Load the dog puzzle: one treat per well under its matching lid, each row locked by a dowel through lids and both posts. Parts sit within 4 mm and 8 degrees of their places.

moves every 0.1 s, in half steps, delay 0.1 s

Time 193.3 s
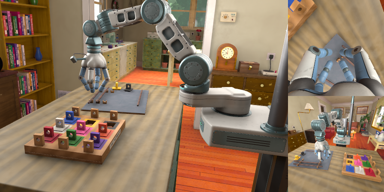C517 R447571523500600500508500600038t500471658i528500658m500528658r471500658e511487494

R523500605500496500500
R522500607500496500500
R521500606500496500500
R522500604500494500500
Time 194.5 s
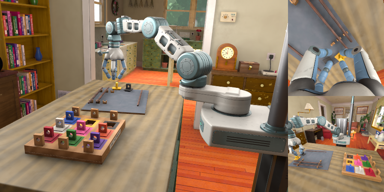C517 R461572589500600500498500600038t500471658i528500658m500528658r471500658e513506539

R509530547502498501500
R504528524
R500516507
hold
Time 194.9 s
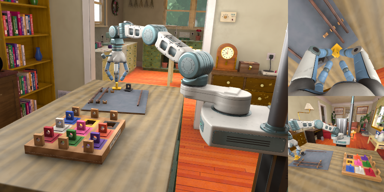C517 R463578596500600500497500600038t500471658i528500658m500528658r471500658e513512545

hold
hold
hold
R500518500
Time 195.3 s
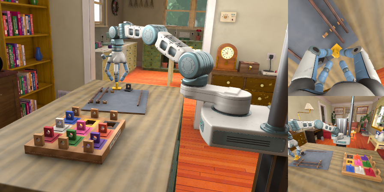C517 R462578596500600500497500600038t500471658i528500658m500528658r471500658e513511544

R500534500t500505500i495500500m500495500r506500500
R500540500
R500536500t500505500i495500500m500495500r506500500
R501522498t500505500i495500500m500495500r506500500
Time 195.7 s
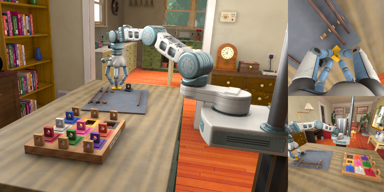C517 R463585596500600500497500600029t500476658i524500658m500524658r477500658e512513544

Rt500505500i495500500m500495500r506500500
Rt500506500i495500500m500495500r506500500
R500500500t500500499i495500500m500500499r506500500
Ri495500500m500500499r506500500
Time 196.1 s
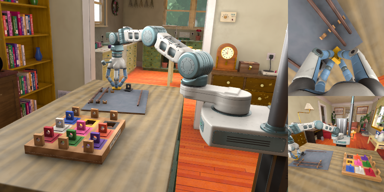C517 R463586596500600500497500600024t500479658i518500658m500522659r483500658e512513544

Ri495500500r506500500
Ri495500500r506500500
Ri494500499r506500499
Ri494500500r506500499
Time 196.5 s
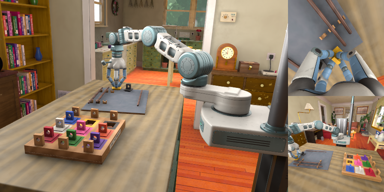C517 R462586596500600500497500600026t500478657i513500658m500523658r489500658e512513544

Ri499500499m500498499r503500499
Rt500505498i493500496m500491496r509500495
Rt500509496i486500491m500485493r515500491
R500498500t500512495i481500489m500482491r519500488
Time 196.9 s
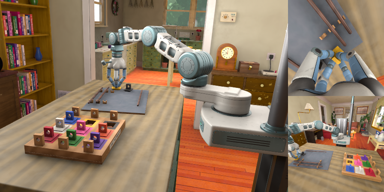C517 R462586596500600500497500600023t500479657i512500657m500521657r491500658e512513544

R500484500t500511495
R499466497500498500500i483500490
R499446483500496500500
R496432467500492500500
